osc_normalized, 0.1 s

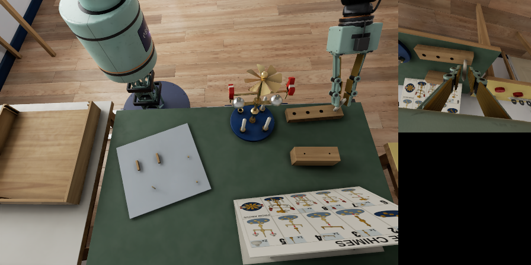R 893 -353 885, 5 -64 -77, 100 7 1, 24. Camera 466 -801 1602, -10 41 -91, 99 3 -10

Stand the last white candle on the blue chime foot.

[0.000, 0.000, 0.000, 0.000, 0.000, 0.000, 0.91]
